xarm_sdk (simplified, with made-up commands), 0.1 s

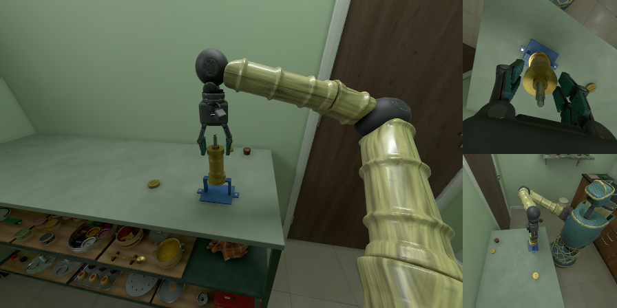R 588 -128 198, 1 1 -100, 29 96 1, 66. Base. Head -19 28. Camera 136 -30 420, 84 -28 -47, -32 -95 0
arm.set_servo_cartesian([588.2, -127.9, 198.4, 179.4, 0.2, 163.3])
arm.set_gripper_position(503)
base.move(0.0, 0.0, 0.0)
head.move(-18.7, 28.0)

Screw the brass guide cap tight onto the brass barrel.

arm.set_servo_cartesian([588.5, -128.7, 198.5, 179.8, 0.0, 181.3])
head.move(-18.6, 28.0)
